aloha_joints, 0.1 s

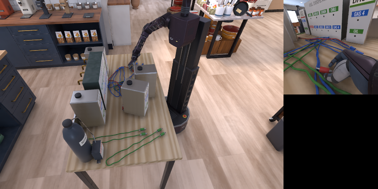R joints -14 61 -32 87 0 13 101, 358 -285 873, 16 68 -72, 98 -21 3, 12, tips 13 22 104, 13 57 105, 5 36 62, -8 34 56, -18 33 50. Torso joints 835. Base. Camera 1050 806 1830, -42 -56 -71, -80 60 0
[-0.241, 1.057, -0.565, 1.523, 0.008, 0.230, 1.765, 0.15, 0.013, 0.022, 0.104, 0.013, 0.057, 0.105, 0.005, 0.036, 0.062, -0.008, 0.034, 0.056, -0.018, 0.033, 0.050, 0.835, 0.000, 0.000, 0.000]

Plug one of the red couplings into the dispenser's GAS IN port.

[-0.245, 1.047, -0.562, 1.542, 0.007, 0.206, 1.757, 0.16, 0.012, 0.022, 0.104, 0.013, 0.057, 0.105, 0.005, 0.036, 0.063, -0.008, 0.033, 0.055, -0.018, 0.032, 0.050, 0.835, 0.000, 0.000, 0.000]
